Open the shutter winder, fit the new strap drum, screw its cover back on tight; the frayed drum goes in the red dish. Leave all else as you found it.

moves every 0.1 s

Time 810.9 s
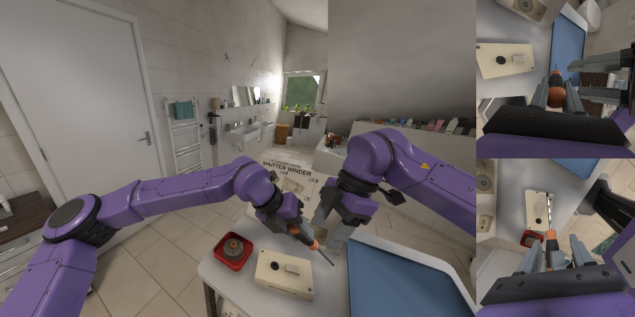C522 R551579323473596499507501400054e614561264 L542583325568573503568438461028e423562312

R495493506499504504503 L499499500468467490500
L500500499480480494500
hold
L500500500
R500500500
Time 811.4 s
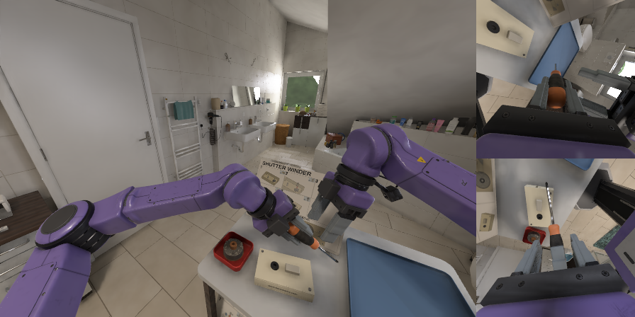C522 R550577325469595499504500400057e613561266 L541583325574567503567426502028e420565312

hold
hold
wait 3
L500499498
hold
L500498498
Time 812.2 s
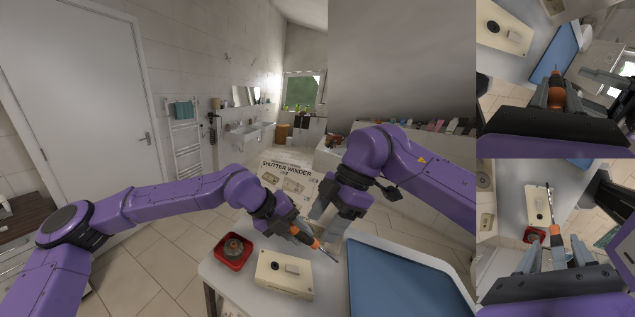C522 R550577325469595499504500400057e613561266 L541583325574567503567426502028e420565312

hold
hold
hold
R498507500500500500497
R495515500
R493524500499499500497
